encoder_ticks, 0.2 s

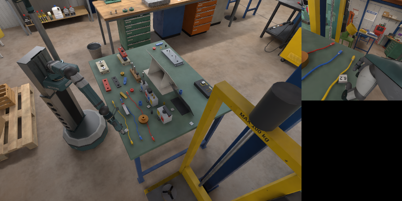R joints 23 65 70 1 34, 763 -264 27, 32 23 -92, 64 -76 3, 25, tips 16 19 107, 16 75 107, 6 44 74. Torso joints 719. Base. Camera 1160 -852 1226, -17 61 -77, 96 26 0
2310,2788,2842,2058,2439,25,16,19,107,16,75,107,6,44,74,719,0,0,2048

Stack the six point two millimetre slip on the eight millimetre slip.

2301,2816,2803,2074,2421,26,16,19,107,16,75,107,6,43,74,719,0,0,2048
